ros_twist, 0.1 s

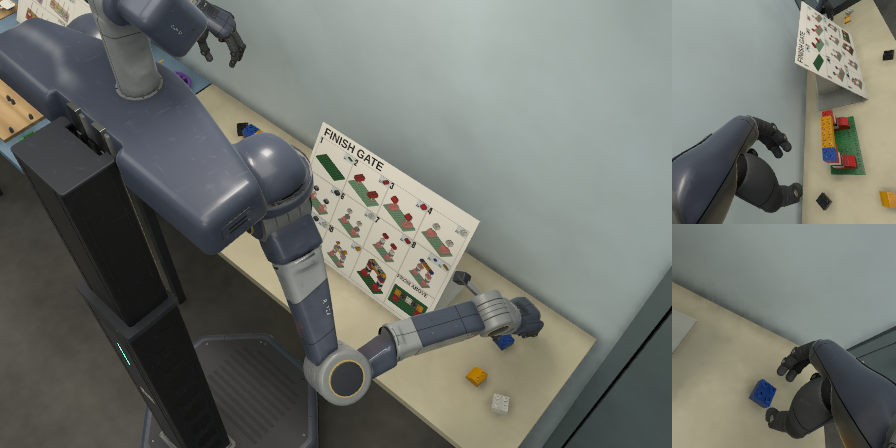R 405 -533 66, 0 0 -100, 97 -22 0, 43, tips 15 17 124, 23 76 125, 6 76 125, -10 41 66, -21 39 60. L 406 317 312, 0 0 -100, -50 87 0, 42, tips 15 -18 125, 24 -75 125, 6 -75 125, -10 -41 66, -21 -39 59. Base. Camera -324 -727 1328, 44 41 -80, 68 -73 -1

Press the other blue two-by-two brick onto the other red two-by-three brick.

right_twist: {linear: {x: 0.005, y: 0.000, z: -0.005}, angular: {x: 0.00, y: 0.00, z: 0.00}}
right_gripper: {position: 0.043}
right_thumb: {thumb_x: 0.000, thumb_y: 0.000, thumb_z: 0.000}
right_index: {index_x: 0.000, index_y: 0.000, index_z: 0.000}
right_middle: {middle_x: 0.000, middle_y: 0.000, middle_z: 0.000}
right_ring: {ring_x: 0.000, ring_y: 0.000, ring_z: 0.000}
right_little: {little_x: 0.000, little_y: 0.000, little_z: 0.000}
left_twist: {linear: {x: 0.000, y: 0.000, z: 0.000}, angular: {x: 0.00, y: 0.00, z: 0.00}}
left_gripper: {position: 0.042}
left_thumb: {thumb_x: 0.000, thumb_y: 0.000, thumb_z: 0.000}
left_index: {index_x: 0.000, index_y: 0.000, index_z: 0.000}
left_middle: {middle_x: 0.000, middle_y: 0.000, middle_z: 0.000}
left_ring: {ring_x: 0.000, ring_y: 0.000, ring_z: 0.000}
left_little: {little_x: 0.000, little_y: 0.000, little_z: 0.000}
cmd_vel: {linear: {x: 0.000, y: 0.000}, angular: {z: 0.00}}
